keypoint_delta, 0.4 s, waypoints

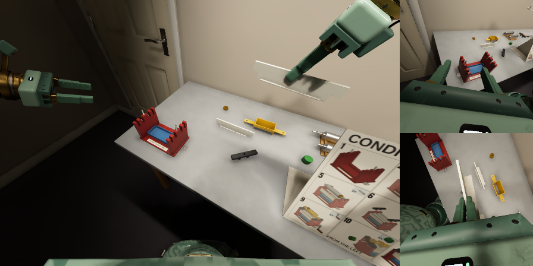R 203 137 281, -32 91 26, 65 1 76, 4. L -350 237 362, 77 44 47, 52 1 -86, 70. Base. Head 0 50. Camera 488, 0 77 64, 100 0 0

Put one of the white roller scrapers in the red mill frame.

R500500499502499504497499497 L500500500 B520617538 E500500
